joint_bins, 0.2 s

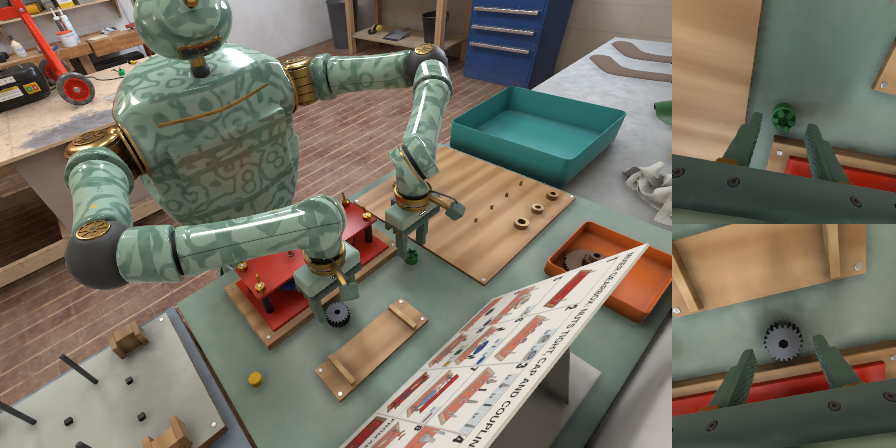R joints 104 16 -98 86 -119 100 39, 536 -42 39, 0 0 -100, 0 -100 0, 64. L joints 112 35 -108 97 -112 92 33, 536 172 38, 0 0 -100, 0 -100 0, 48. Torso joints 228. Base. Camera 878 -236 585, -63 41 -66, 63 77 -12

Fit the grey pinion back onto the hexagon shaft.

127 128 128 127 127 127 128 148 127 127 128 127 127 127 128 111 128 128 128 128
